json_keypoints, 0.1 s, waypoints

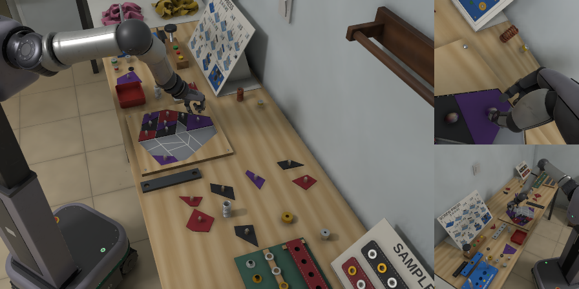R 431 -411 46, 1 -1 -100, 80 -60 1, 9, tips 13 24 105, 13 54 105, 5 37 62, -8 34 55. Base. Camera -548 -1106 1002, 62 39 -68, 52 -85 -1
{"arm": {"points": [430.6, -409.9, 166.3, 419.8, -401.9, 46.2, 442.7, -419.2, 46.4], "thumb": [12.5, 24.2, 104.9], "index": [12.9, 54.2, 105.1], "middle": [5.4, 36.9, 61.8], "ring": [-8.4, 33.7, 54.9]}, "base": [0.0, 0.0, 0.000]}

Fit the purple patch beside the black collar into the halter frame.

{"arm": {"points": [452.7, -322.2, 184.1, 438.5, -320.4, 64.1, 466.8, -325.6, 64.1], "thumb": [12.6, 24.3, 104.9], "index": [12.7, 54.2, 105.0], "middle": [5.4, 36.9, 61.9], "ring": [-8.4, 33.7, 55.4]}, "base": [-0.1, -0.4, -0.001]}
